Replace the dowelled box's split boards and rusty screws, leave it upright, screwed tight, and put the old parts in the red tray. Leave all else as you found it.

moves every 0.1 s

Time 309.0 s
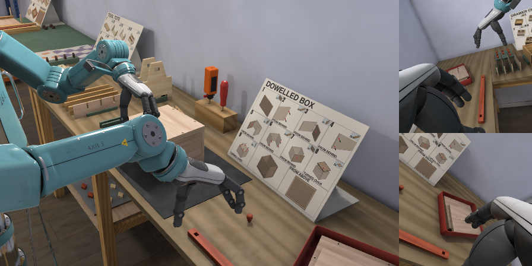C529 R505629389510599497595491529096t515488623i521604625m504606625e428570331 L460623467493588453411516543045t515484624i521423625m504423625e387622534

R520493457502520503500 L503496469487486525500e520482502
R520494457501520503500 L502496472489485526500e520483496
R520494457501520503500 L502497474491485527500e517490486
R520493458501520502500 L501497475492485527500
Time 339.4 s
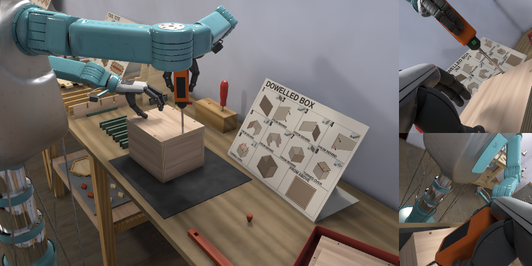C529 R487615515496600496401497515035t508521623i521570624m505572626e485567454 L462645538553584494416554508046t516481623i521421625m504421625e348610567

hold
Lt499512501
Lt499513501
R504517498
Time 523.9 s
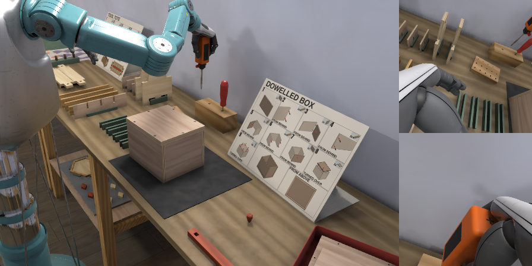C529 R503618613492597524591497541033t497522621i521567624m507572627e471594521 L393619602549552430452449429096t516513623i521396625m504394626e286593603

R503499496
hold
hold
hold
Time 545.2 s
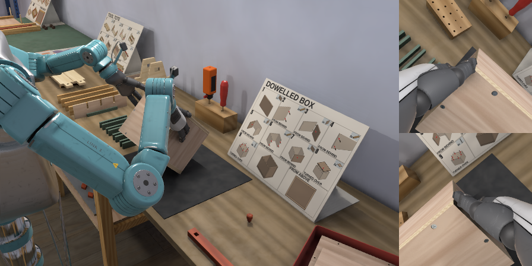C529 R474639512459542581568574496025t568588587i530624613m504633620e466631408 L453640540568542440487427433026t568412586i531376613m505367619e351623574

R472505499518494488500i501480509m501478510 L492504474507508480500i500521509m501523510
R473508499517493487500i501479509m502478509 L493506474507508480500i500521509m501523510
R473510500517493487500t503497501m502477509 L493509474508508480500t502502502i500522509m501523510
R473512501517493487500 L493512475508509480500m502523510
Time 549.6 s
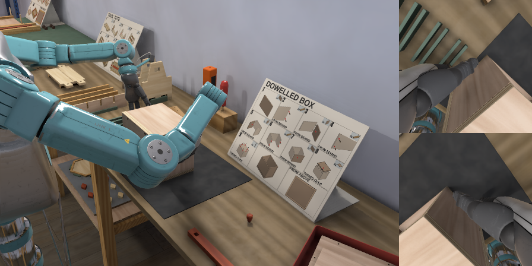C529 R483651508434535566514593465023t569588587i531621615m506630621e475619420 L452650552543535417529408476023t568412587i531379615m506370621e365611576

R508504514488500515500 L516503503489500515500
R505503510492500511500 L511503502493500511500
hold
L500501501500500501500
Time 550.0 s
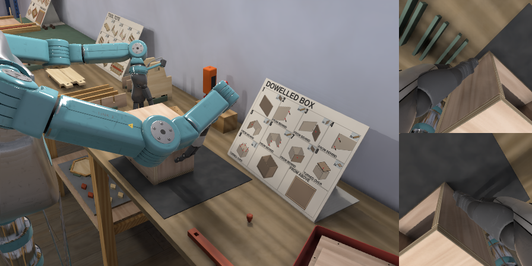C529 R485651511429532562503590457023t569588587i531621615m506630621e475614433 L456651552538533414541410484023t568412587i531379615m506370621e377608571

R500500500
hold
L501500500
hold
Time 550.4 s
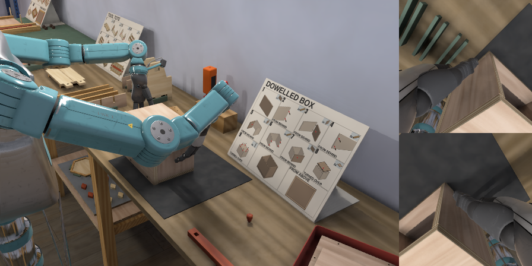C529 R485651511429533562503590457023t569588587i531621615m506630621e475614433 L456651553538533414541410484023t568412587i531379615m506370621e378608570

hold
R496499504499501500500 L504500495500501500500
R491499510499503500500 L510500487500502500500
R489499512 L512499484500502500500
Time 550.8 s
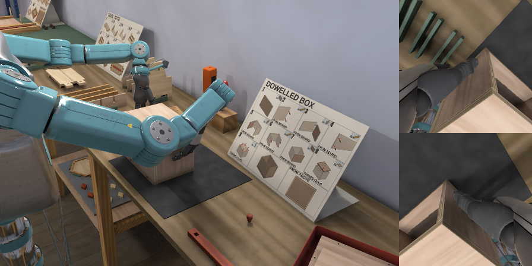C529 R483651514431533564502590456023t569588587i531621615m506630621e475614434 L459651549536533413541410483023t568412587i531379615m506370621e380608569

R490500511500502500500 L510499486
R493500509 L506500492
R495500507m500498501 L504500493
R494500507 L505500493m500503502
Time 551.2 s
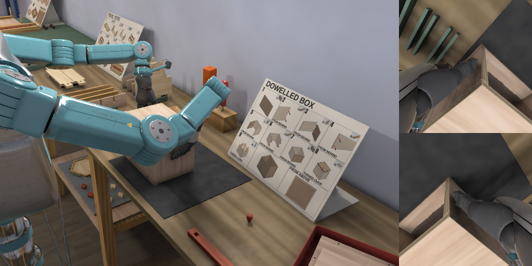C529 R481651516432535564503589454027t569588587i530625613m505634619e474615435 L460651547536535413542411481026t568412587i531376613m505367619e382608567

R494500508i501496502m501495503 L505500492
R493498509i501495503m501494504 L505498491i501504503m501505503
R492494509i501493504m501492505 L505494490i501506503m501507504
R489488507507499497500i501492505m501490505 L502488488500500493500t501501500i501507504m501508505
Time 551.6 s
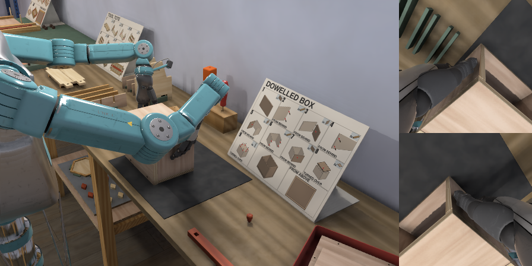C529 R480650517432537564504588452028t568589586i531628611m506637617e474614436 L461650546535537414543412480028t568411586i531373611m506364617e383607567

R484482503512499491500i500490506m500488507 L497483484505501486500t501501500i500509505m500510506
R479481500515499487500i500488506m500486507 L492481480507501481500t500502501i500511507m500512508
R477483499516498486500t501498502i500486507m500485508 L490483478507501480500t501503502i500513507m500514508
R477486499516498487500t502497502i500485508m500483509 L491486478507501481500i500515508m500516509
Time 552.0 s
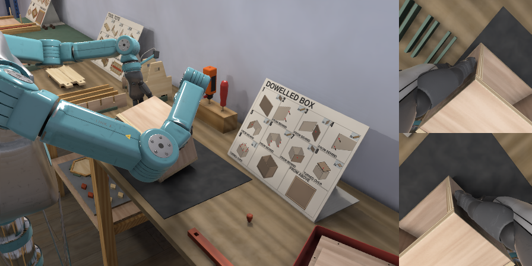C529 R476645514441543569525590465027t568590585i531627611m506636617e475618424 L456645542544542421524409465028t567410584i531372610m505363617e370609574

R477488500516498487500t502497503i500484508m500482510 L492489478507502481500i500516509m501518510
R477491499516497487500i499483509m500481510 L491491476506502480500t501503503i500517509m500519510
R476493499516496487500t502496503i499482509m499480510 L490493476506503480500i500518509m500520510
R475495500517496488500t501497503i499482509m499479510 L491495475506503480500t501504504i500519509m500521510
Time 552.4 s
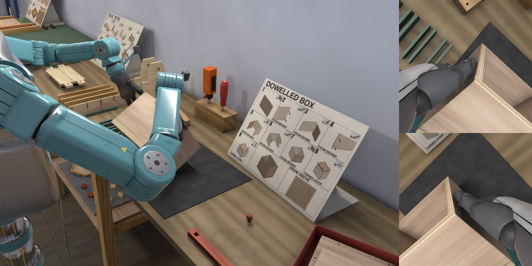C529 R471643511452545575546586478026t568590586i531626612m505635618e474621412 L451643539554544429504414450027t567411585i531373611m505365618e358612578

R475497500517495488500t504494503i499481509m500478511 L491497475507504480500i500520509m500522510
R475500499517494488500t502496503i500480510m500478511 L491500475507505480500t502504504i500520509m501522510
R474503500517494487500i500480510m501477511 L491502475506505480500i500520509m501522510
R474505500517494487500t503496502i500480509m501477510 L492505474506505480500t502504503i501520509m501522510
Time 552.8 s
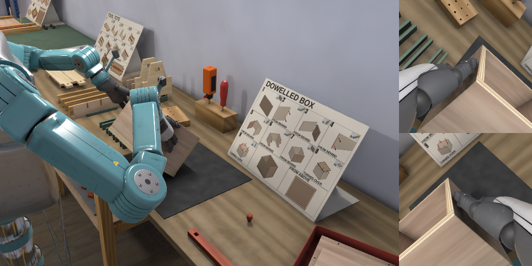C529 R466645507461543582565575491024t568588587i530624613m504632620e469625401 L446645535565543437486425435025t568412587i530376613m505368619e347616578

R475506501517493487500t503496502i501480509 L492506474506506480500i501520509
R475509501517493487500m502478509 L492509474507507480500i501520509m502522510
R475511501517493487500t503496502i501480508m502478509 L492511474507507480500t503504502i501520509
R475513501517492487500i501480508 L493513474507507480500m502521509
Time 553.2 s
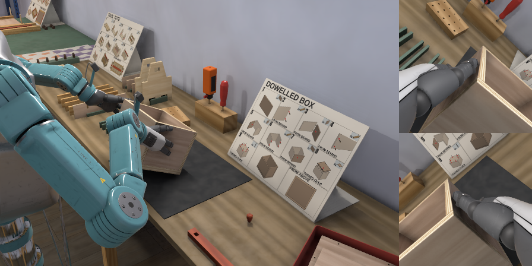C529 R461650503470538588581558502024t569587587i530622614m504630621e461631391 L440651532574537444472442424024t568413587i530378614m505370621e336623574

R475515501516492486500t502497501m503478509 L494514474508508480500
R476517502516492486500i502481508 L495516474508508480500i501519508
R477518502516491486500 L495517475508508480500t502503502
R478522503516491486500 L496521476509508480500t502502501m503520508
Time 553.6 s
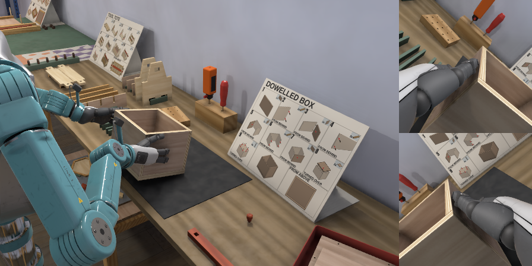C529 R457659499477530593592537511024t569586587i530621615m504629621e446638381 L436659529582529450461463416024t569413587i530379615m505371622e324634565

R478526504516491485500t502498501 L497526477510509481500
R480522505512491489500i502481507m504480508 L498522478506509486500t502502501m503519508
R483511507 L501511481502509492500
R487502510t501499501m504481508 L506502484t502501501i501518507
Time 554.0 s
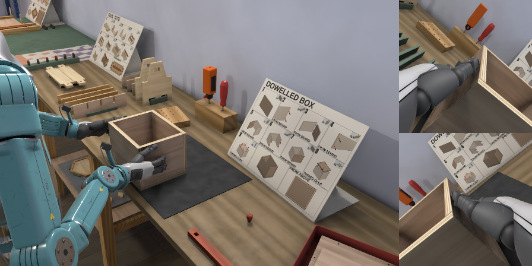C529 R455667497480523595596523514024t571586587i531620615m506628622e429645378 L434667527585523452457478413024t570414587i531379615m506371622e315642551

Ri502482507 Lm502518507
R488498512503491501500i501483507 Lt500500501
R488498512t499501500m502483507
Rt498501500i500484507m501483507 Lt501501501m501517507
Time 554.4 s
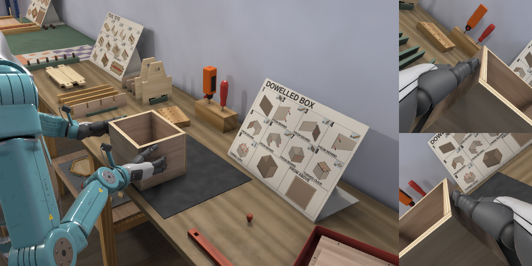C529 R455667497481523595596523514023t571586587i532620615m507628622e428645378 L434667527585522453457478412023t570413587i532379615m507371622e315642550

R491498509t498502500i501492504m501491505 L504498489t499500500i501508504m501508504
R500497500t498501499i502501500m501502500 L497498502i502499499m501497499e494493508
R509497491t499501499i504510493m501513492 L491499514t500499500i504489493m501487492e486490507
R514498486i505520484m501523482 L488499520t499499499i504481485m501477482e483489505
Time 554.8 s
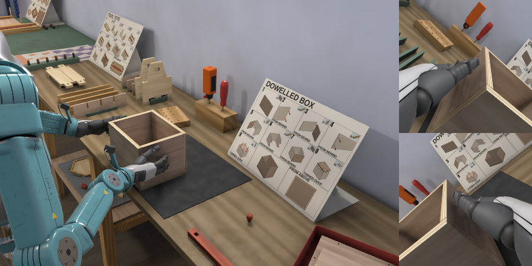C529 R457666495475521595595524520028t568588587i535626612m508636618e431643375 L431666531582520447452477415029t569413587i535374612m507364618e312641551

R515497484499496502500i502523480m499525478 L487497520498503501500i502478480m499476478e486486510
R512488485495498507500i499516484m498516483 L489487516494502507500i499485485m498484483e494476526
R511478488491499513500 L492477515490501513500i498492491e501465540
R512472489489499515500i498502497 L493472515489501516500
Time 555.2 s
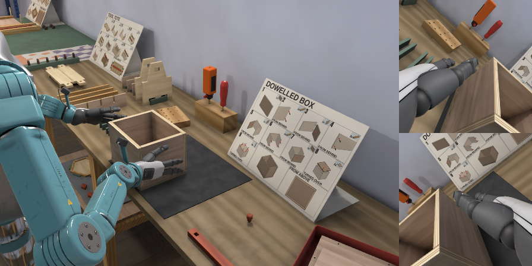C529 R462660489470525592591537519046t568588586i535644596m506654601e445631370 L427660537579525444454463419049t569413587i534355594m506344598e309631561

R513469490488499516500 L494469514489501516500t500499500
R514463491488500516500m500503496 L495463515488501516500
R514457492488500516500 L496458516488500516500
R515454492488499516500 L497455517488500516500
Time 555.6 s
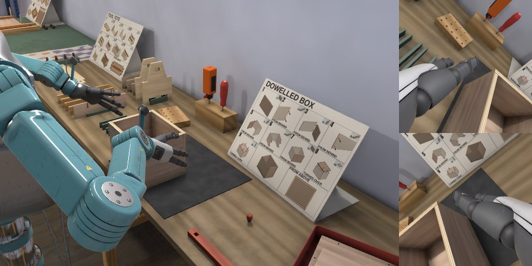C529 R468644485464533587580560510047t569588586i534643597m506656599e462611368 L425644544572532439465441427048t569412587i534354593m505343598e312611576

R515453493488499516500 L498453517488501516500
R515453494489500516500 L498452517488501516500
R513458495490499514500 L498458514489501514500
R507475497494499509500 L499475507493501508500
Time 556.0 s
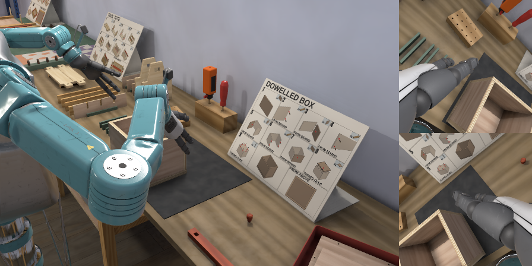C529 R474626482456538582566575500047t569588586i534643597m506656599e469599371 L424626550565537433479424438048t569412587i534354593m505343598e316599582

R501491499
hold
L500500500
hold
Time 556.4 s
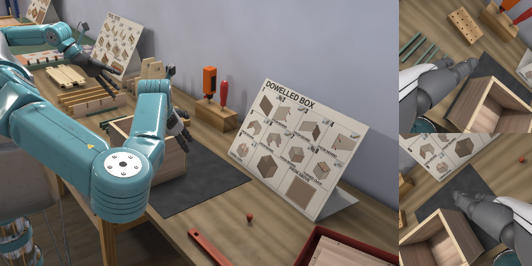C529 R474625482456538581564576500047t569588586i534643597m506656599e469598371 L424626550564537432479424439048t569412587i534354593m505343598e317598582

hold
hold
hold
hold
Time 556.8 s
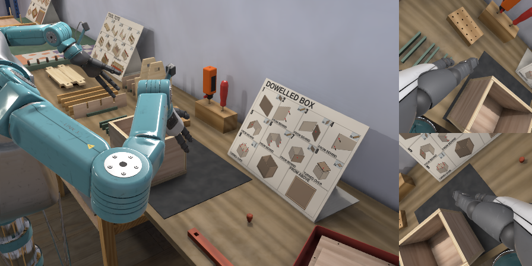C529 R474625482456538581564576500047t569588586i534643597m506656599e469598371 L424626550564537432479424439048t569412587i534354593m505343598e317598582

hold
hold
hold
hold
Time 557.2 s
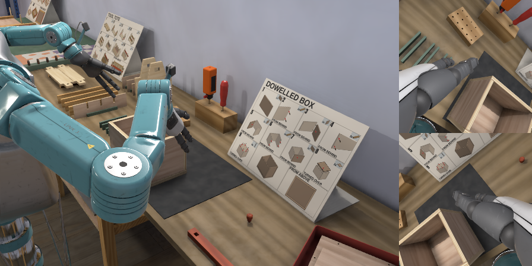C529 R474625482456538581564576500047t569588586i534643597m506656599e469598371 L424626550564537433479424439048t569412587i534354593m505343598e317598582

done
